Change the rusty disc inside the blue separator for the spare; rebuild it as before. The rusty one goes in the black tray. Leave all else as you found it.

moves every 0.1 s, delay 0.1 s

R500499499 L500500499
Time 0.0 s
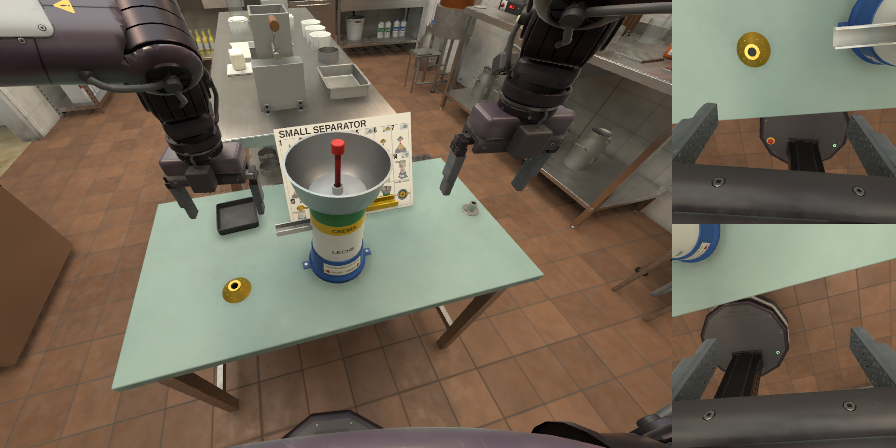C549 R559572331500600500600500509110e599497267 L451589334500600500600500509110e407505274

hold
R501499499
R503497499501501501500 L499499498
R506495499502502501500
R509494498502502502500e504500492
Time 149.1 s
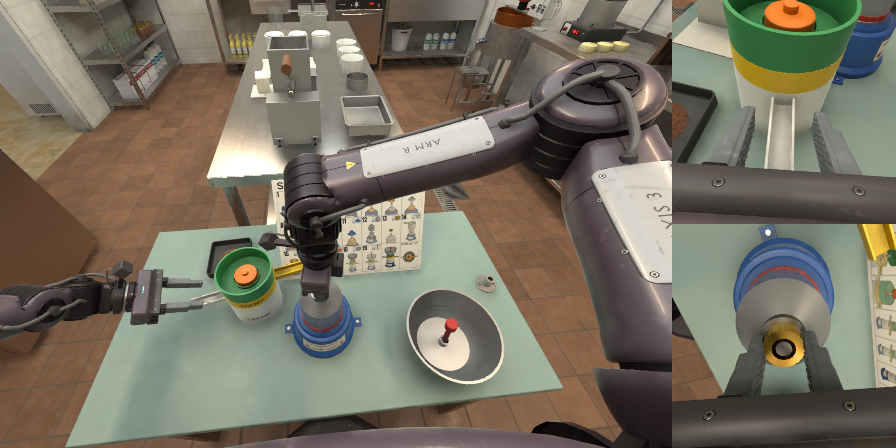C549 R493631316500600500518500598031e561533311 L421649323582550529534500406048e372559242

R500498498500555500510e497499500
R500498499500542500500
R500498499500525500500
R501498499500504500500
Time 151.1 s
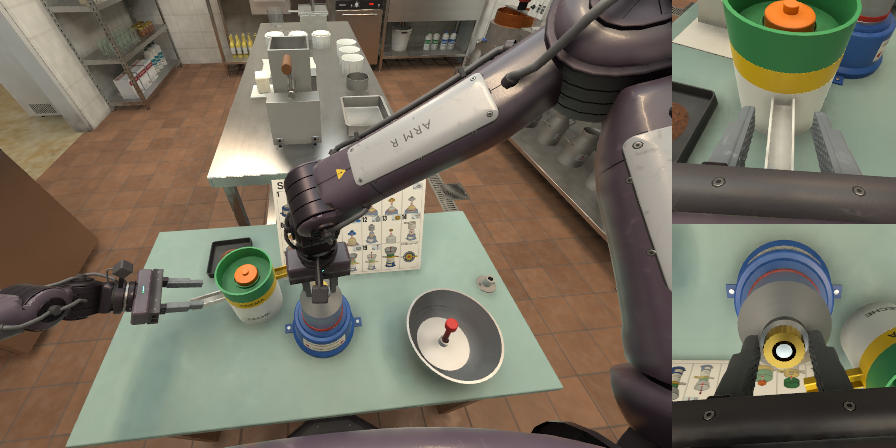C549 R493631316500600500408500460041e550511301 L421649324582550529534500406048e372559242

R501499500500442500500e492494495
R501500499500443501500e498500500
R501500499500443501500e497499499
R502500499500442500500e497500499
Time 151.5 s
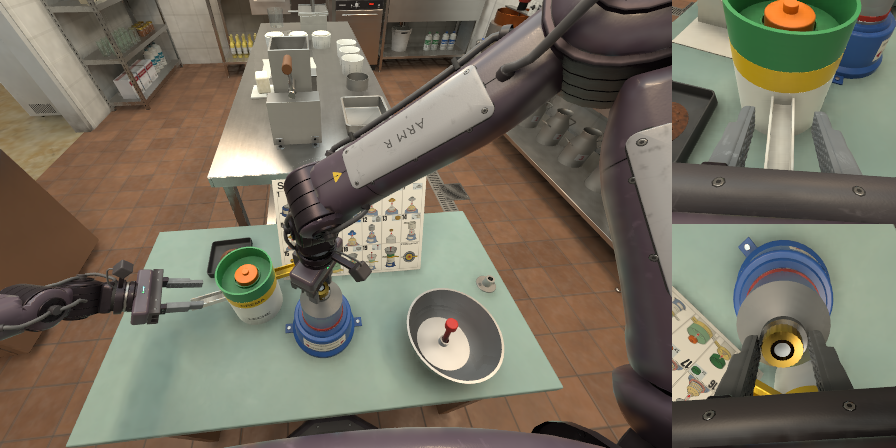C549 R493631316500600500473500404041e548509300 L421650324582550529534500406048e372559243

R501499499500442500500e499502501
R501499499500442500500e499501500
R501499499500442500500e498501500
R501499499500442500500e499502502
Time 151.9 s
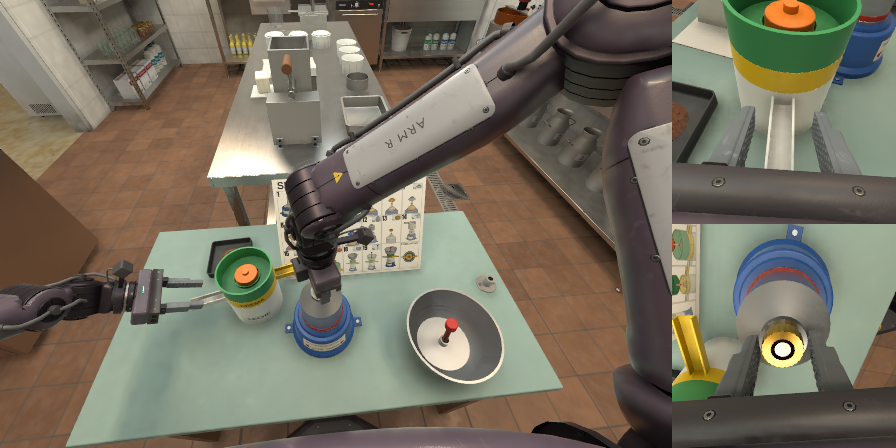C549 R493630316500600500557500418041e548509299 L421649324582550529534500406048e372559242

R501499499500445500480
R501500499500458500500e494497497
R501500499500473500500
R501499499500487500500
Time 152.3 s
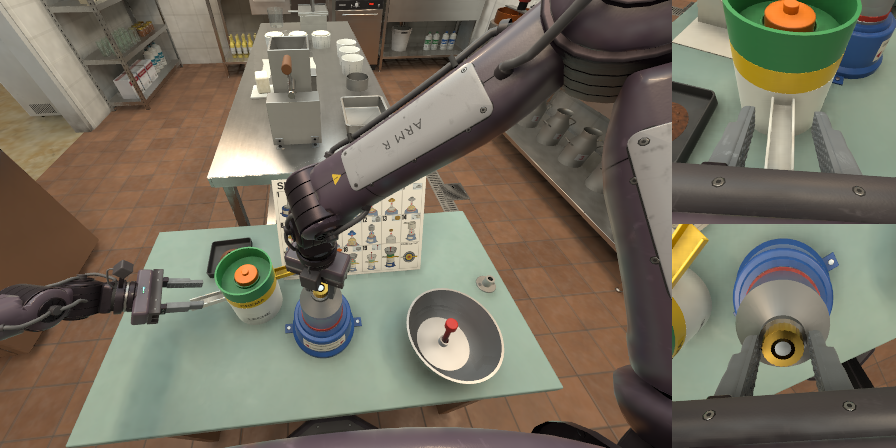C549 R493630316500600500597500476041e546508298 L421650324582550529534500406048e372559242

hold
hold
hold
hold
R501499499500509500500
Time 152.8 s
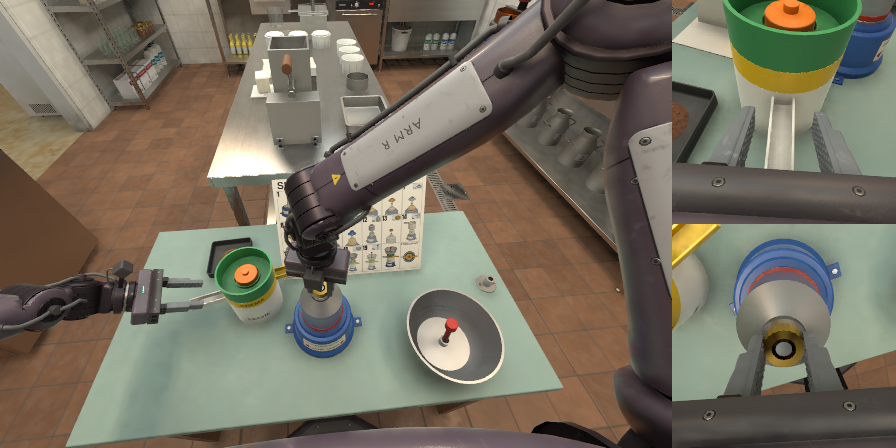C549 R493630316500600500598500483031e546507298 L421649324582550529534500406048e372559242

R501499499500520500500
R501499499500535501500
R501499499500548501500
R502499499500554500500
